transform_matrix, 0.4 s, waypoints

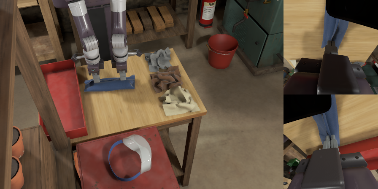R 500 -77 862, -1 0 -100, 98 -18 -1, 6. L 523 52 863, 0 0 -100, -99 16 0, 2. Base. Camera 1568 -89 1874, -66 15 -74, 25 97 -3
right matrix: 0.177 0.984 -0.015 0.500 0.984 -0.177 0.003 -0.077 0.000 -0.015 -1.000 0.862; gripper: 0.006
left matrix: -0.164 -0.986 -0.003 0.523 -0.986 0.164 0.004 0.052 -0.004 0.004 -1.000 0.863; gripper: 0.002
base: 0.000 0.000 0.000

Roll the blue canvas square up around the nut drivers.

right matrix: 0.177 0.984 -0.012 0.520 0.984 -0.177 0.002 -0.080 0.000 -0.012 -1.000 0.861; gripper: 0.005
left matrix: -0.164 -0.986 -0.001 0.543 -0.986 0.164 0.004 0.048 -0.004 0.001 -1.000 0.862; gripper: 0.003
